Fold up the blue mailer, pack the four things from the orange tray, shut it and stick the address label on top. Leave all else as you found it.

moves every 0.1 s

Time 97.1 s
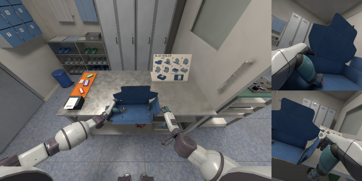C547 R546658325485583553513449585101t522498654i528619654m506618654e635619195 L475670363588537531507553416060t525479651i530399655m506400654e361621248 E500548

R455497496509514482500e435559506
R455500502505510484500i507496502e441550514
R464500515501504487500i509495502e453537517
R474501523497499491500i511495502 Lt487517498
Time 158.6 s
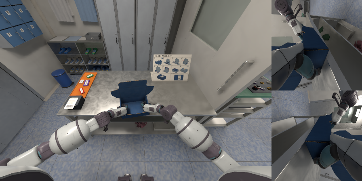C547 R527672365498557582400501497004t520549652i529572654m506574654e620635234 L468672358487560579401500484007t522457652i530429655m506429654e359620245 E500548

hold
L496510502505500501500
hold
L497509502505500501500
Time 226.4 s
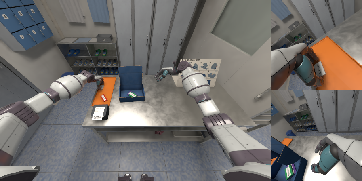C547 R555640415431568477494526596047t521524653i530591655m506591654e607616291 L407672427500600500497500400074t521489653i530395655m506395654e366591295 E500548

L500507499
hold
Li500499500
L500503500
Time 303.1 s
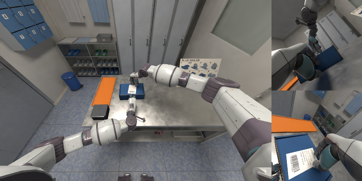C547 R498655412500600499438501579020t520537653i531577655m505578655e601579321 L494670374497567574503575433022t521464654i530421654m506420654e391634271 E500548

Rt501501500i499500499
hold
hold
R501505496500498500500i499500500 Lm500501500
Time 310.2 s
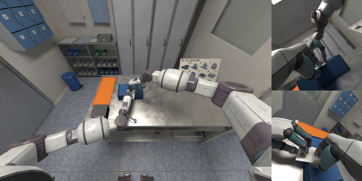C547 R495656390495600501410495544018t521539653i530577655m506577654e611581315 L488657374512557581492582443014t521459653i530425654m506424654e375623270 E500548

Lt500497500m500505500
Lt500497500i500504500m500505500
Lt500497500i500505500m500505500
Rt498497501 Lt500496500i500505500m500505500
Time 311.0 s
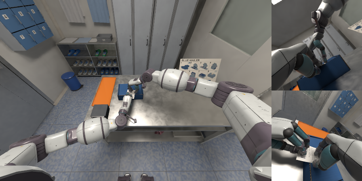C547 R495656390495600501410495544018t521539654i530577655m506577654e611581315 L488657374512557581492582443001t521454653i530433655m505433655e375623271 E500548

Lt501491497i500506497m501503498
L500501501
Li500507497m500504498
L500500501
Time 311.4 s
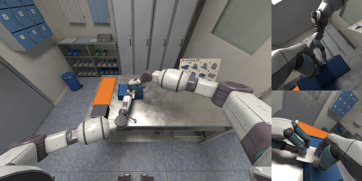C547 R495656390495600501410495544018t521539654i530577655m506577654e611581315 L488657374512557581492582443000t522452652i530433654m506433654e375623271 E500548

L500499502
L500498502
Rt498496500 L500498502i499506498
L500498502
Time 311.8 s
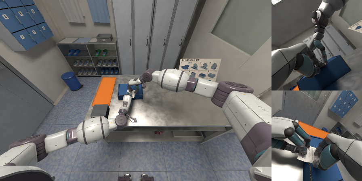C547 R495656390495600501410495544018t521539654i530577655m506577654e611581315 L488656374512557581492582443000t522451652i530434654m506434654e374623271 E500548

L500498501
L500498501
L500499502
hold
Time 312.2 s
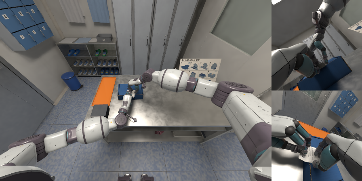C547 R495656390495600501410495544018t521538653i530577655m506577654e611581315 L488655375512557581492582443000t522451652i529435654m506434654e374623271 E500548

R502505500 L501500501
R508499505497501501500t499497501
R516492511494503502500
R525489519490505503500t500499500
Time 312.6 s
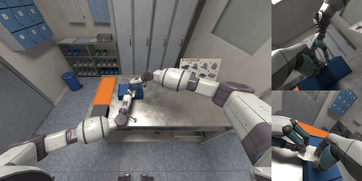C547 R499654391494600497411496546021t520536654i530577655m506577654e612580314 L488655374512557581492582443000t522451652i529435654m506434654e375623270 E500548

R530492523487506504500t501502500 L500501500
R530500523487505504500t501503499
R524506519489504503500e494502502
R513511510493503501500
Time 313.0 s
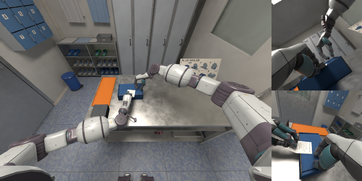C547 R510653400487597480415499552018t521538653i530577655m506577654e611580314 L488655374512557581492582443000t522451652i529435654m506434654e374623271 E500548

R504512503
R501510499
hold
R502506499m500502502
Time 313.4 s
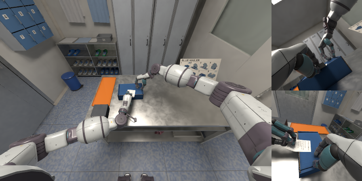C547 R511655401487597479415500553018t521539653i530577655m506576653e610581315 L488655375512557581492582443000t522451652i529435654m506434654e375623271 E500548

hold
L500500501
Rm500503502 L500497502
L500492504
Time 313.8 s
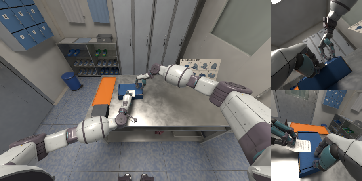C547 R511655401486597479415500553017t521539653i530577655m506576653e610581315 L488655375512557581492582443000t522451652i529435654m506434654e375623271 E500548

Rm500503503 L501488505
Rm500503503 L501485507
R501506499m500504503 L501482508e497493509
L501481509e497492510
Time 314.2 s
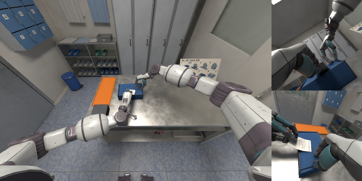C547 R511655401487597479416500553017t521539653i530577655m506576654e610581315 L488649377512557581492582443000t522451652i529435654m506434654e374621273 E500548

Rm499504503 L501488506
Rm499505503 L500496503
hold
hold
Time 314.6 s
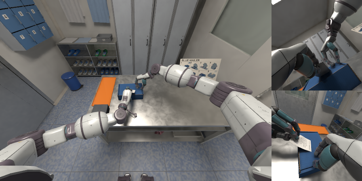C547 R511655401487597479416500553017t521539653i530577655m506576654e610581315 L489645379512558581492582443000t522451652i529435654m506434654e373620275 E500548

Rm499506503 L501493507
L502485512
L503481515
R502505500m500506503 L502484516500499500500
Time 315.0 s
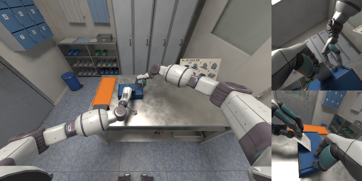C547 R511655401487597479415500553018t521539653i530577655m505576654e610581315 L489640382512557581492582443000t522451652i529435654m506434654e374618277 E500548

R502496503500499498500m500507503 L500489522500495500500e511499514
R502487508501498495500 L499496528500491500500e520505517
R498485520503496490500m500503502 L499500531500488500500e527510517
R494491528505495485500m500497499 L499503528500487500500e529511515
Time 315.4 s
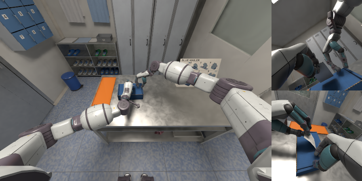C547 R512651405494598481414505551021t521539653i530577655m506583657e607577318 L489637393503557582498582443000t522451652i529435654m506434654e381620283 E500548

R491494531507494482500m500495498 L498503518500491500500e520507509
R492494530507493482500
R494496518505495488500 L499502499
R498499506m500499499
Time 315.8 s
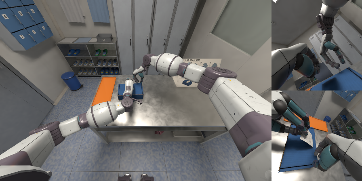C547 R511649416517598489413521544018t521539653i530577655m506578655e594569327 L489638398497557582503582443000t522451652i529435654m506434654e387622286 E500548

R502500501501500499500
hold
R500501500
hold
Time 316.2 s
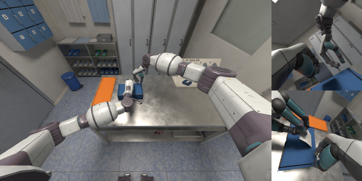C547 R510649417518598490413521545018t521539653i530577655m506577654e593569328 L488638398496557582503582443000t522451652i529435654m506434654e386622286 E500548

R498502499 L498502499
R498502499
hold
L500501500
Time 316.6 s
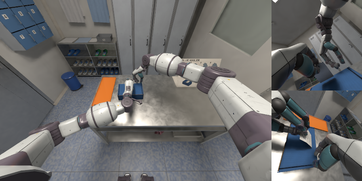C547 R510649417518598490413521545018t521539653i530577655m506577654e593569328 L488638398497557582503582443000t522451652i529435654m506434654e387622286 E500548

hold
hold
Rt500501500i500497500m500498500 L500502504
Rt500504500i500495500m500495500 L500504508
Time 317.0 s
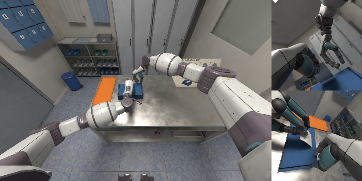C547 R510649417518598490413521545018t521539653i530577655m506577654e593569328 L488638398497557582503582443000t522451652i529435654m506434654e387622286 E500548

Ri500494500 L500506506
R498501499i500495500m500495500 L500510501
R486501496t500503500 L500514493
R473500492t500503500 L501518487
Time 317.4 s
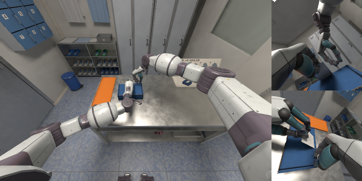C547 R508650416518598490413521545007t521543653i530570655m506571654e592569328 L488642399496557582503582443000t522451652i529435654m506434654e387623285 E500548

R466500490t500503500m500499500e485498506 L500519485e499506492
R466500490i500497499m500499500e484497506 L500519487
R468501492501501500500t500500501i500500499e484499505 L501516491
R471504492t499500500i500499500 L501513494
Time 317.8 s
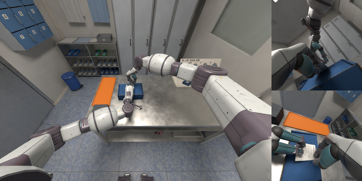C547 R494649412518598490413521545003t522545653i530568654m506570654e585569331 L488650393497557582503582443000t522451652i529435654m506434654e388626281 E500548

R481510494t500501500i500502501 L501507497
R491515497 L500503499
R498514499500500500500
R500510500
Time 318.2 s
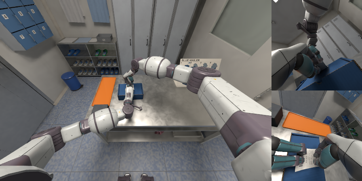C547 R488654411518598490413521546003t521546653i530570655m506570654e581572331 L488652392496557582503582443000t522451652i529435654m506434654e388626281 E500548

R500505500
hold
Ri500501500
hold
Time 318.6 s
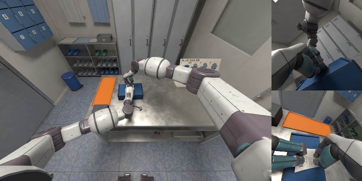C547 R488655411518598490413520546003t521546653i530569655m506570654e581572331 L488652393497557582503582443000t522451652i529435654m506434654e388626281 E500548

hold
hold
L501499500
L502498500
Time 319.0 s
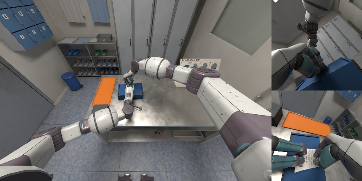C547 R488655411518598490413520546002t521546653i530569654m506570654e581572331 L488652393496557582503582443000t522451652i529435654m506434654e388626281 E500548

Ri500502500
Ri501503501
hold
hold
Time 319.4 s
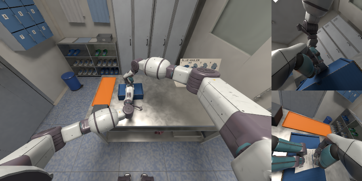C547 R488655411518598490413521546003t521546653i530569654m506569654e581572331 L489651392497557582503582443000t522451652i529435654m506434654e388626281 E500548

R500503500i500502501 Lt500496499i500503499m500501500
R500504500 Lt499500500i500501500m500499500
Lt500501500i500499500
Ri500504501 Lt500501500m500499500
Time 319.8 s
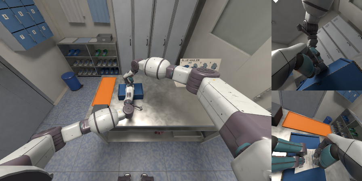C547 R488655411518598490413520546002t521546653i530568654m506569654e581572331 L489651393497557582503582443000t522452652i529434654m506434654e388626281 E500548

Lt500501500i500499500m500499500
Lt500502500i500498500m500498500
Ri500505502m500501500 Lt500506500i500495500m500494500
Lt500512500i500490500m500489500
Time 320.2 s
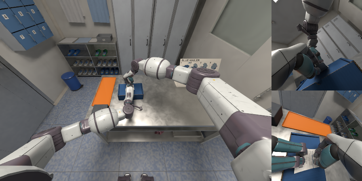C547 R488656411518598490413520546002t521546653i530568654m506569654e581572331 L489651393497557582503582443003t522455652i529432654m506431654e388626281 E500548

Lt500514500i500490500
Ri500506502 L500500499t499512500m500494500
L500500491m500497501
Ri500507502 L501500481
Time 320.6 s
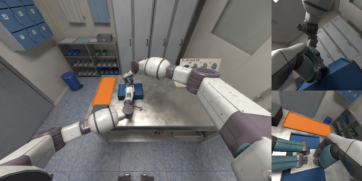C547 R488655411518598490413520545002t521546653i530567654m506570654e581572331 L489651391496557582503582443026t522468653i530422654m506422654e388627280 E500548

L502500476i500499501
Ri500509502 L501498476t499502501e493501491
L494493481497501498500t499501501
Ri500509502 L485488489493501495500t500500501
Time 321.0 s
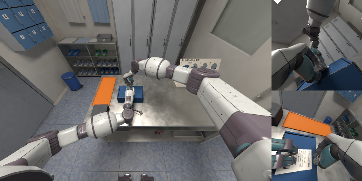C547 R488655411518598490413520545002t521546653i530568654m506570654e581573331 L488650382498558581503581442028t521470653i530421655m506421655e384627276 E500548

Ri500509503 L473488504489501491500t500498501
Ri500509503 L464493517486502488500t500497500e467474499
L459496524485502487500t500497500e464468501
L460498524485502488500t500497500e467469500
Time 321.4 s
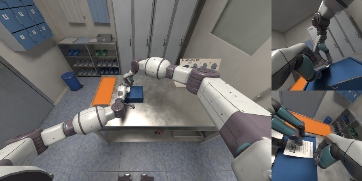C547 R488655411518598490413520545003t521546653i530569654m506570654e581572331 L475648387509572569513567427026t521467654i530421655m506421655e371617275 E500548

L468504518488502490500t500497500e476477498
Ri500510503 L479513511492501493500e486487497
L489517506496501496500
Ri500511503 L496515503t500499499
